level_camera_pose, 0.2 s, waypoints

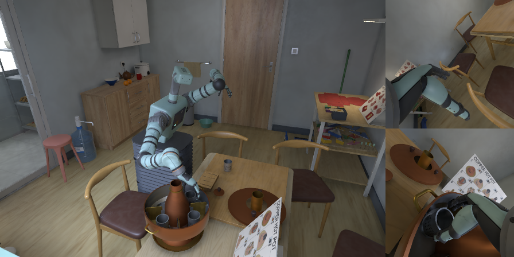R -20 748 892, 1 100 -1, 84 -1 -54, 66, tips 13 0 104, 18 79 105, 3 79 106. L 261 589 1947, 0 100 1, -88 0 47, 81, tips 13 10 103, 18 -89 104, 3 -90 105. Base. Camera 1658, -1 42 91, 100 1 0
R495687473501600499584499446066t500500500i500500500m500500500 L565647737500600501412500547081t500500500i500500500m500500500 B500500500

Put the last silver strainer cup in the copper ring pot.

R495678474501600499584499446067
